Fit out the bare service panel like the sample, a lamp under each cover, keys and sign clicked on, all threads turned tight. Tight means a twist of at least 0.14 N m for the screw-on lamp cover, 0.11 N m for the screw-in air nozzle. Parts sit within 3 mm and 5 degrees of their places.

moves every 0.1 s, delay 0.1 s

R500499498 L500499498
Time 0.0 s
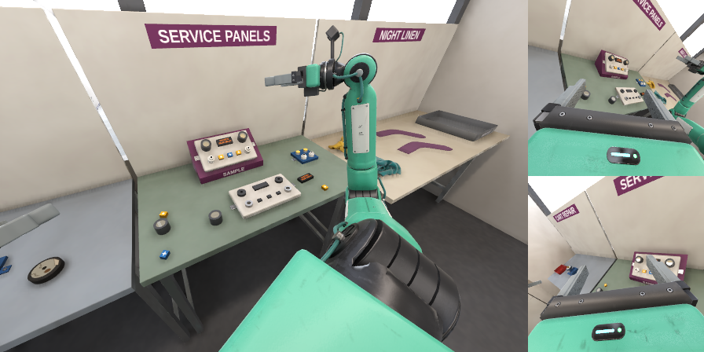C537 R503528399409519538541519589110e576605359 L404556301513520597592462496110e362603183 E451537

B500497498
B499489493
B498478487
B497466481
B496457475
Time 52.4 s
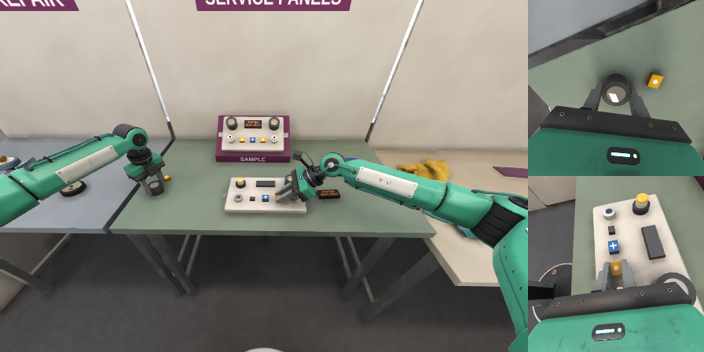C540 R507620364425567501501501600019e623580308 L394624381500600500550500587048e357570296 E500540

R500506498
R500503498
R500500498e498496503
R500498498
hold
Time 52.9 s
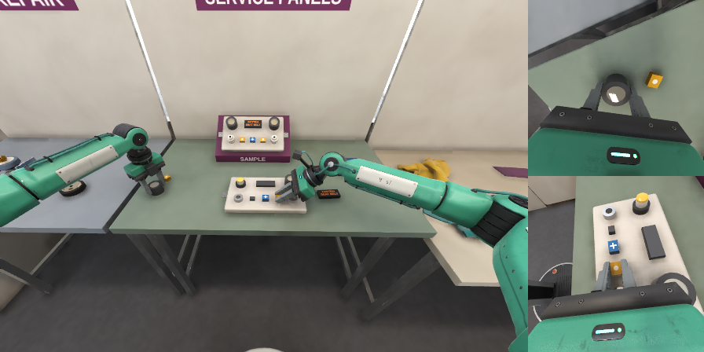C540 R507620363426567500501501600019e623579308 L394624381500600499550501586048e357570296 E500540

R500500498
hold
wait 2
R500500498499499500514
hold
R500500498500500500500
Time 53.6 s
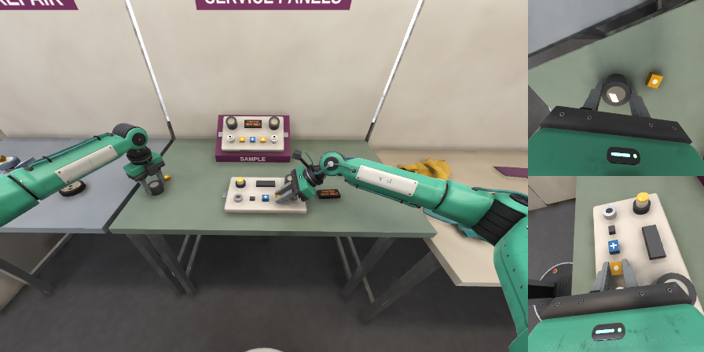C540 R507620363426567499500502600033e623578308 L394624381500600499550501586048e357570296 E500540

R501499499
R501497499 L500497499
R501489500500502500500 L501487499
R501480500500504500500 L503475499501498500500
R504475501500509500500 L511469499501492500500
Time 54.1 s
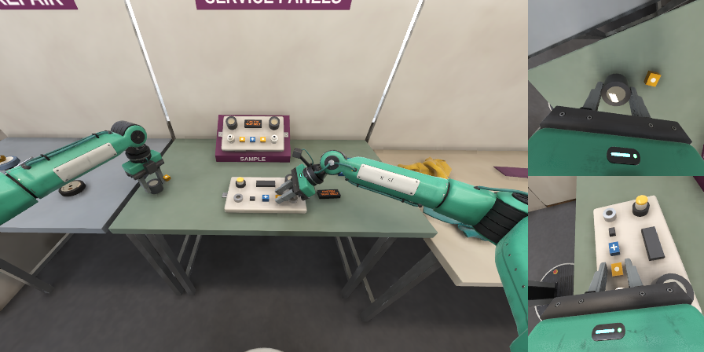C540 R507617363426567501503501600033e624578308 L394620381500600500550500587048e357570295 E500540

R507475502500514501540 L522469500500486500500e509489512
R512477504501518501540 L535474501499482500500e514490517
R517479505501519501540 L543479501500481500500e518494521
R521482505501519501539 L547485500500481500500e521497523
R524486505500519501500 L547488501500481500500e522498522
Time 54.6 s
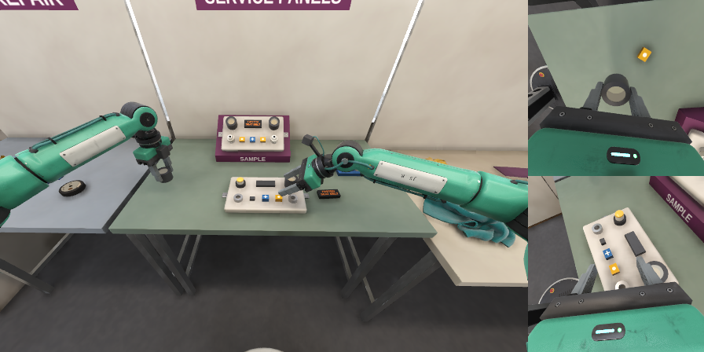C540 R513606365429567522531501595085e630569304 L410607382500600500523500597048e361565301 E500540

R526490505500519500500 L547492500500480500500e525499524
R527494505500519500500 L547493500500480500500e524499521
R528497506501519500500 L548495501500481500500
R529499506501519501500 L549496501500481500500
R529502505501519501500 L548498501500480500500
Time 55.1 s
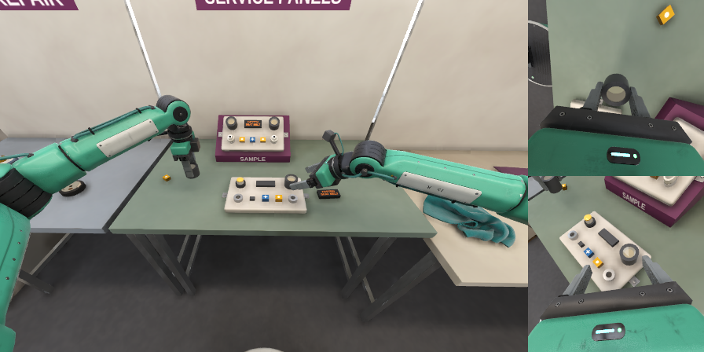C540 R527602369441566546562500579096e638564295 L435604383500600500488500599048e373564313 E500540

R528504505500519500500 L548499501500480500500
R527506505500519500500 L547500500501481500500
R527508504501519500500e505505492 L547502500501480500500e534500518
R527511504501519500500e504506493 L545504501500481500500e535501517
R525512503501519500500e502508496 L543506501500482499500e533502514
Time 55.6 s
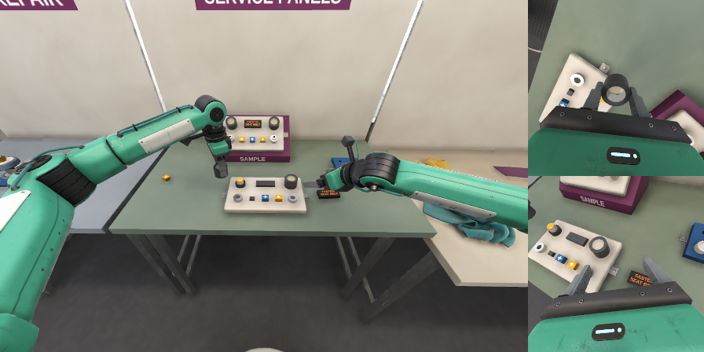C540 R542606372460565564585500553096e643566288 L461604384500600500453500588048e389565323 E500540

R523515504500520500500 L534508500500485499500
R521517503500519500500 L523507499501490500500
R518519502501519500500 L512504499501495500500
R515519501501517500500 L503501499500498500500
R510517500501514500500
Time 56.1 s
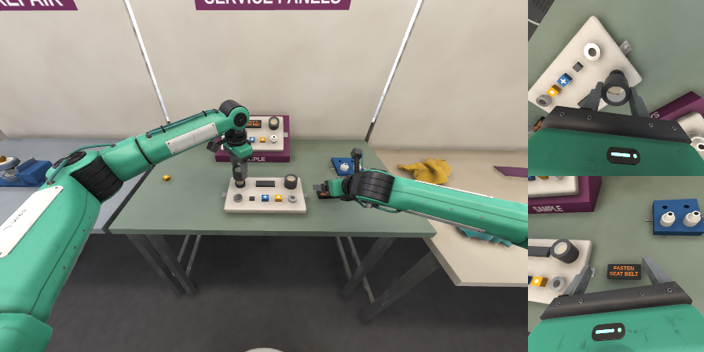C540 R554615374485565575598500520096e643572287 L475608384500600500436500577048e401566328 E500540

R506513500501511500500 L498499499
R503506500500506499500
R501501499
R499499499500500500500
hold
hold
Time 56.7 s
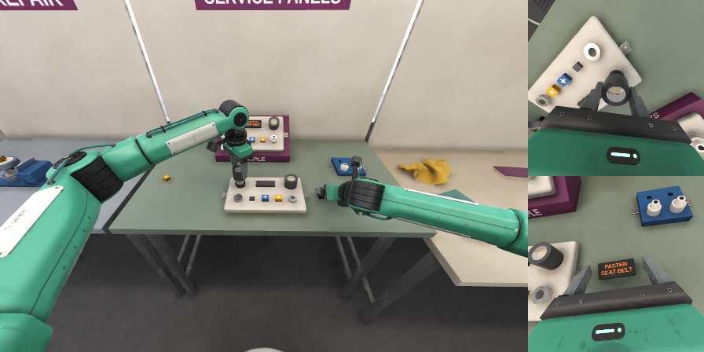C540 R556620375495564576600500507096e641576288 L474608384500600500436500577048e401566328 E500540

hold
R498499499 L498499499
L497499499
R498499499
hold
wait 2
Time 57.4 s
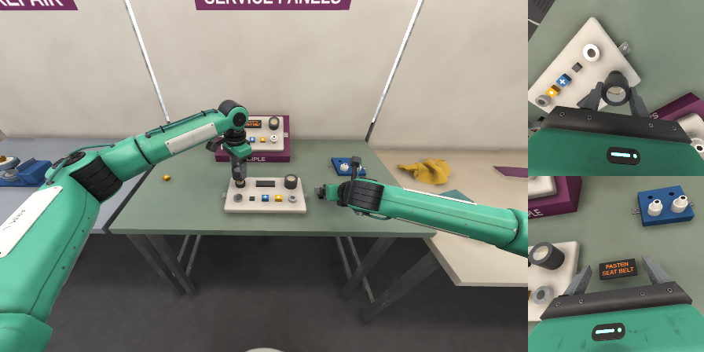C540 R556620375494565576600500507096e641576289 L474608384500600500436500577048e401566328 E500540

R499506502500501500500 L500507499500500499500
R499513504e495503506 L501514499
R499515505 L500516500500500499500
R499510503 L500512500501501499500
R500505500 L499509498501508499500
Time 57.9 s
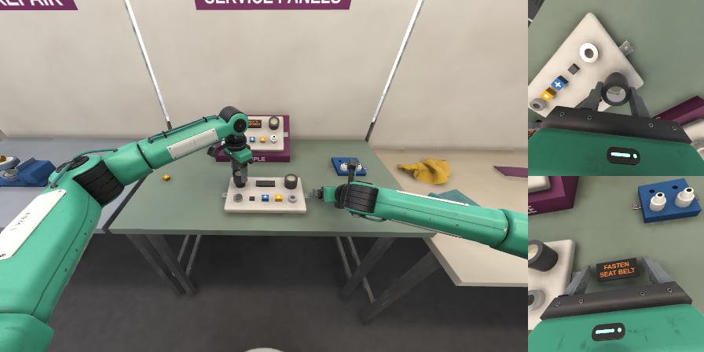C540 R556625376495565576600500506096e640577290 L474613385501600500436501577048e401569327 E500540

R500501499500500499460 L499507498500515500500
R500499499500500499460 L499506499500519500500
R499499500500500500460 L500505499500520500500
R499499500500500500490 L499502499500520500500
R499499499500500500490 L499502499500518500500
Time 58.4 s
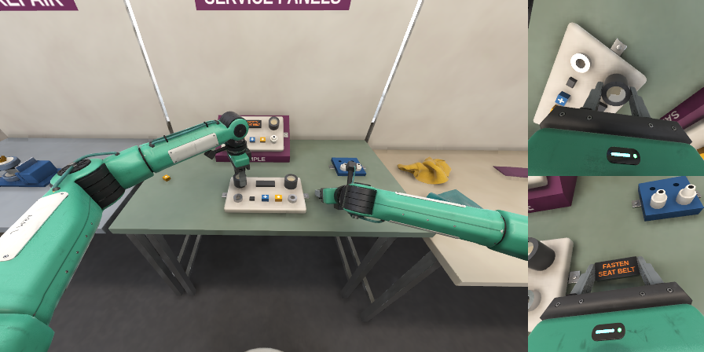C540 R556626377495565576600500506077e639578291 L474616385501600500461501592048e400571327 E500540

R499499499500500500490 L499502499500511500500
hold
L499502499500501500500
hold
hold
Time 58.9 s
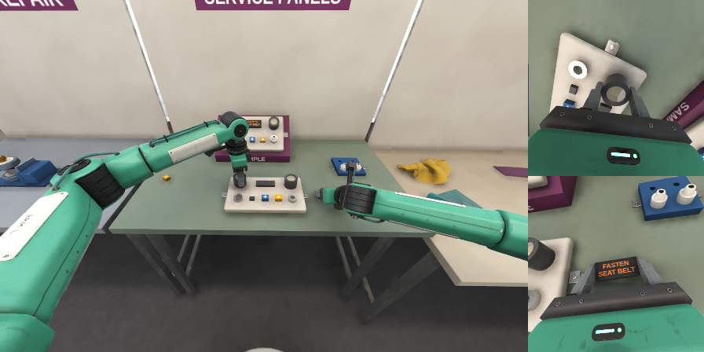C540 R556626377495565576600500506077e639578291 L474616384501600500475501597048e400570327 E500540

hold
L499499499
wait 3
L499501499500522500500
L499502499500545499500
L499502500500555499500
L499501500501555499500e501496501
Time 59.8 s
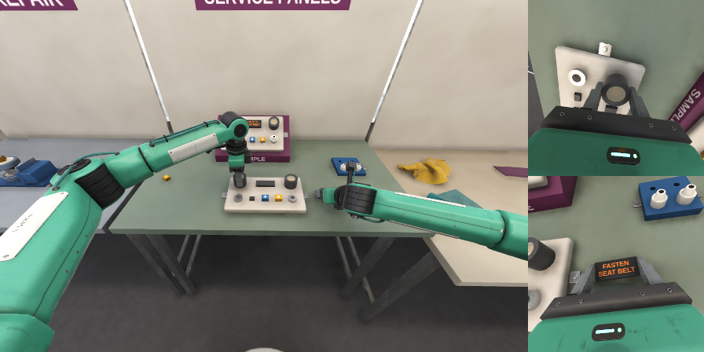C540 R556626377495565576600500506077e639578291 L474616384501600499506500600048e400570327 E500540

L499501500501555499500
L499501500501555499500
L499501500501555499500
L500500501501556498500e501497501
L500500501501556498500
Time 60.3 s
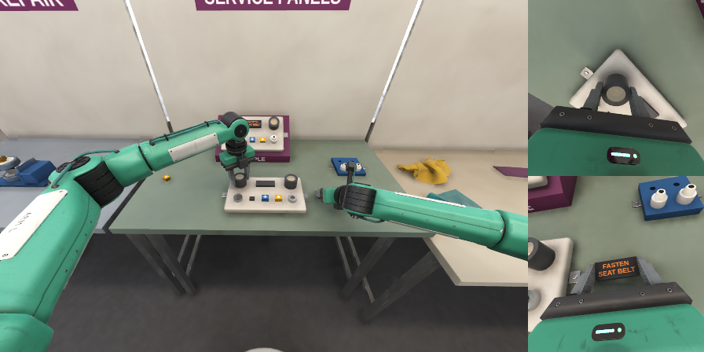C540 R556626377495565576600500506077e639578291 L474616384500600499588500547048e401569328 E500540

L500500501501555498500
L500499501501555498500
L500499501501552497512e499498500
L501499501500533497500
hold
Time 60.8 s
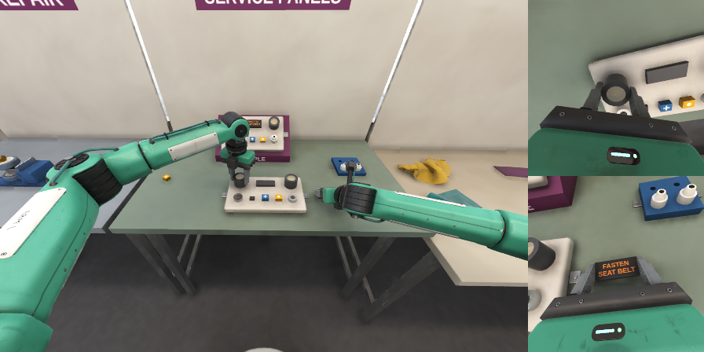C540 R556626377495565576600500506077e639578291 L474616384500600500587500452056e400567328 E500540

L500499498500502499500
hold
L499499499
hold
hold
hold
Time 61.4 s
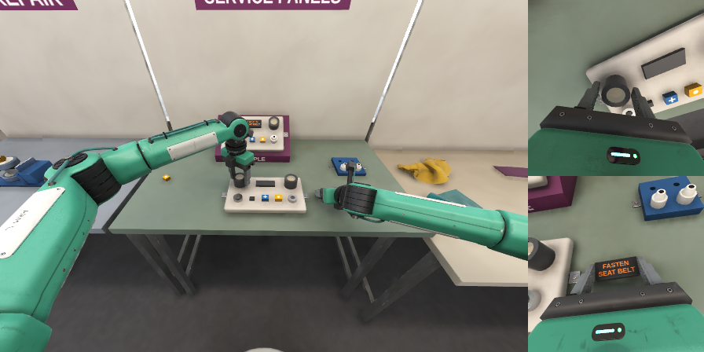C540 R556626377495565576600500506077e639578290 L474616384501600499582499442060e400567327 E500540

L499499499500477500500
L499499499500454500500
L499499499500445501500e503502501
L500499499499444501500
L500499499499444500500
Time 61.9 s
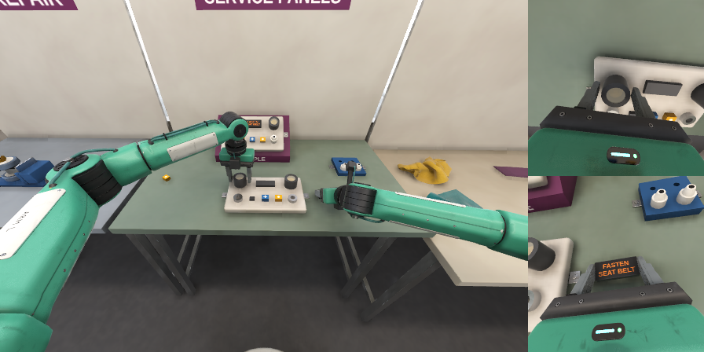C540 R556626377495565576600500506077e639578290 L474616384501600500600499501060e400568327 E500540

L499500498500443500500e502503501
L499499499500444501500
L499499499499444501500
L499499499499444500500e503503501
L499499499500444500500
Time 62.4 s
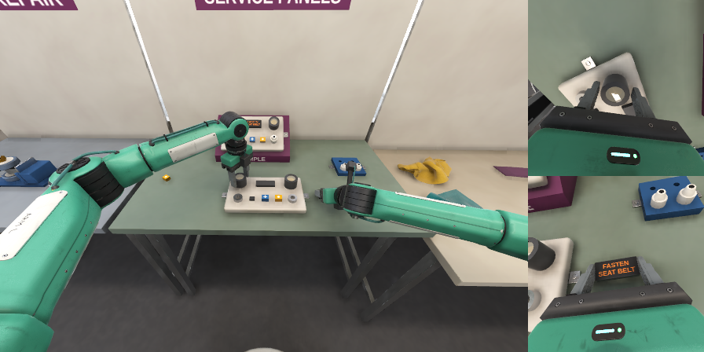C540 R556626377495565576600500506077e639578290 L474616384501600499549500587060e400569327 E500540

L499499499500445501500
L500500498499444501500
L500499499499444500500e503503501
L499499499499444500500
L499498499500443500500
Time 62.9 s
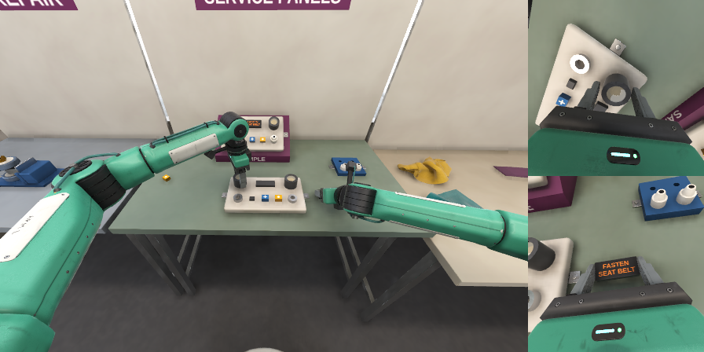C540 R556626377495565576600500506077e639578290 L474616384501600499451501587060e401571327 E500540

L500499499500444501500e504503501
L500499499499445501500
L499499499499444500500
L499500499500444500500
L499499499500444500500e502505500
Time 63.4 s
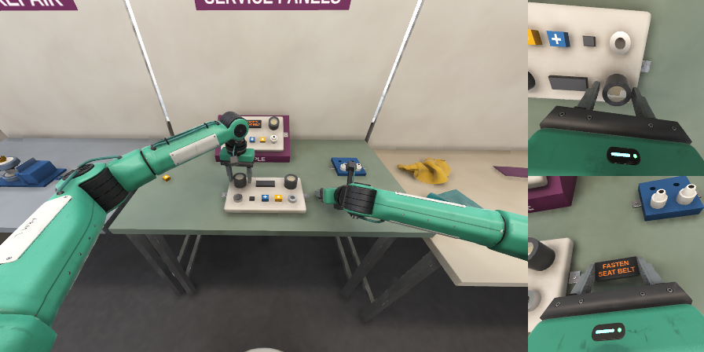C540 R556626377495565576600500506077e639578290 L474616384501600500400501492060e401574327 E500540

L500499499499444500500
L499499499499444500500
L500500499499444501500e503504500
L500499499500444501500
L499498499500444501500
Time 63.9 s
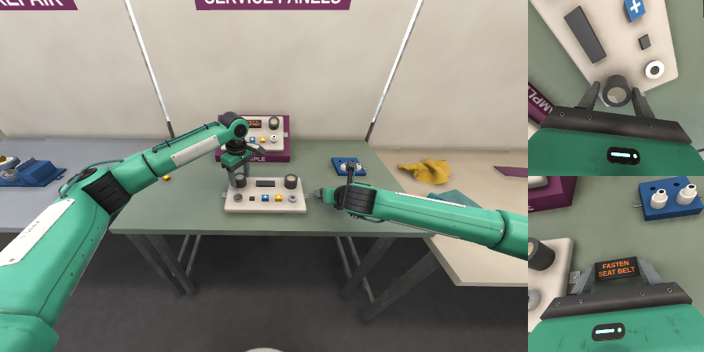C540 R556626377495565576600500506077e639578290 L474616384501600499448500415060e402576327 E500540

L499499498500448500500
L499499499500467500500
L499500499500488500500
hold
L499499499500500500479
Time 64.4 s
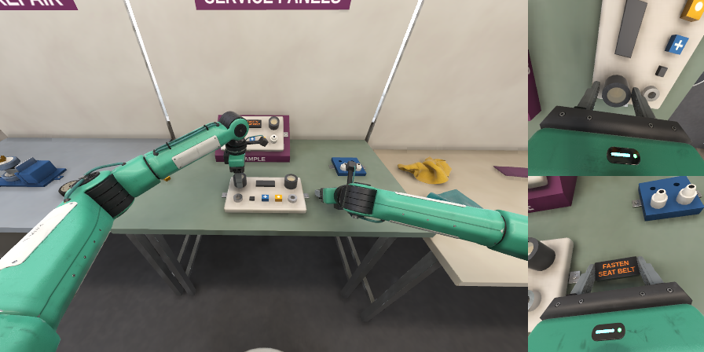C540 R556626377495565576600500506077e639578290 L474616384501600499505499400060e403579326 E500540

hold
hold
hold
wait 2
L500499500501523499500e501494502
L500499500501546499500
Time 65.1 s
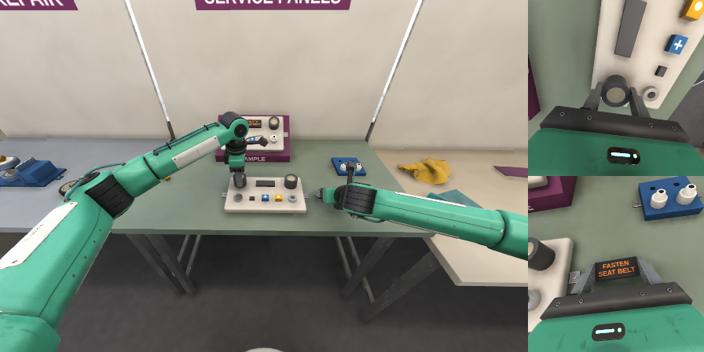C540 R556626377495565576600500506077e639578290 L474616384501600499501499400048e403579327 E500540

L499499500501556499500
L499499500501557499500
L500499500501557499500e499492501
L500499501501557498500
L500499501501557498500
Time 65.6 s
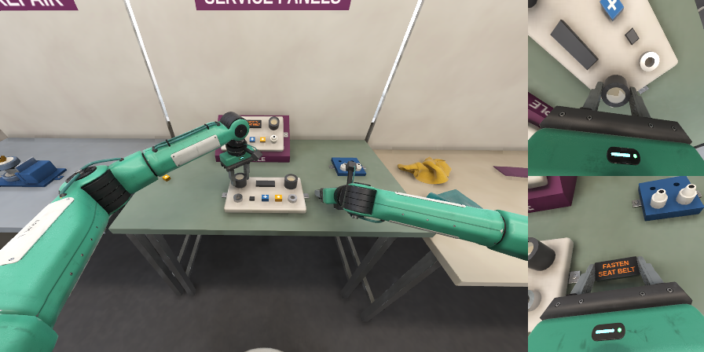C540 R556626377495565576600500506077e639578291 L474617384500600499416500446048e402575327 E500540

L500499501501557498500
L500499501501556498500e500495501
L500499501501556497500
L501499501501557497500
L501499501500557498500e501495501
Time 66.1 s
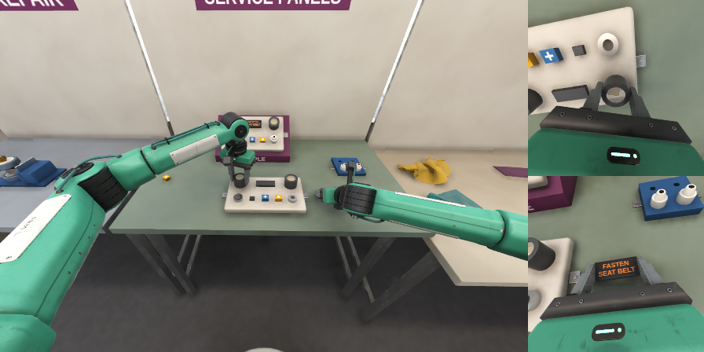C540 R556626377495565576600500506077e639578291 L474617384500600500410500544048e401573327 E500540

L501499500500557498500
L501499500500557498500
L501499500500557498500
L501499500500557498500e501496501
L501499500500557498500
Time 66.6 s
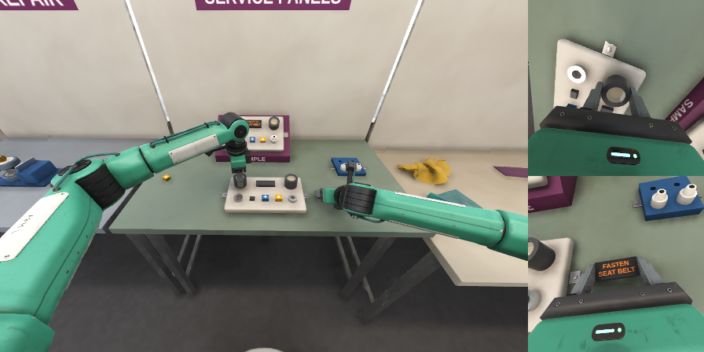C540 R556626377495565576600500506077e639578291 L474617384500600500492500600048e401571327 E500540

L501499500500556498500
L501499499500556499500
L501499499500557499500e502497501
L501499499500557499500
L501499499500557499500
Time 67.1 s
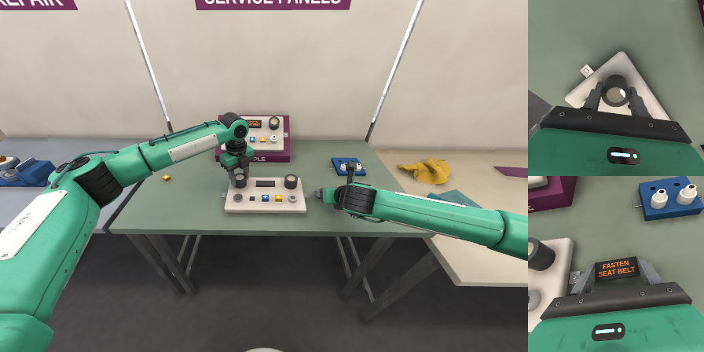C540 R556626377495565576600500506077e639578290 L474617384500600500581500558048e400569327 E500540

L501499499500557498500e500497500
L501499499500557498500
L501499499500557498500
L500499499500552498512
L500499499500533498500
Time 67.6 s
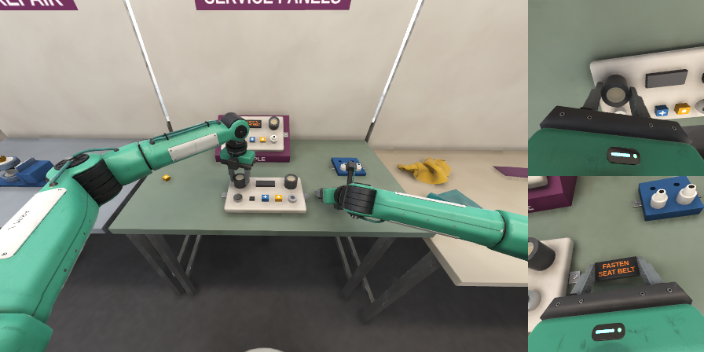C540 R556626377495565576600500506077e639578290 L474617384500600500591500459048e400567327 E500540

L500499499500512498500
hold
hold
hold
L499500499499477500500e502497501
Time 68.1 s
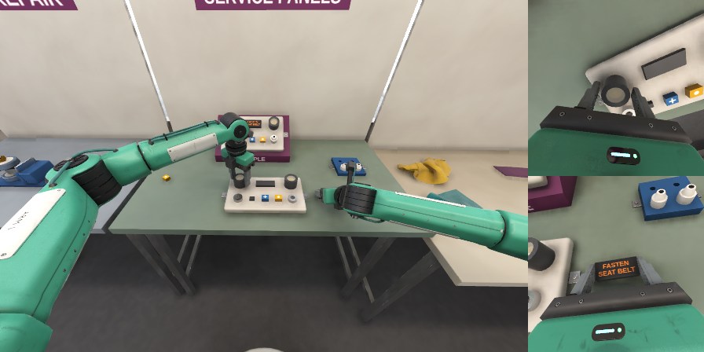C540 R556626377495565576600500506077e639578290 L474617384501600500582499442060e400568327 E500540

L499500499499454500500
L499499499500445501500
L499499499500444501500
L500499499499445500500
L500499499499445500500e503502501
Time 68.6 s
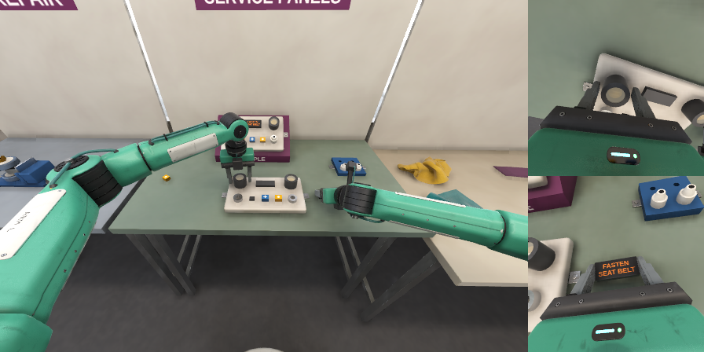C540 R556626377495565576600500506077e639578290 L474617384501600500597499522060e400568327 E500540

L499499499499443501500
L499499499500444501500
L499499499500444501500
L499499499499444500500e501502500
L500499499499443500500
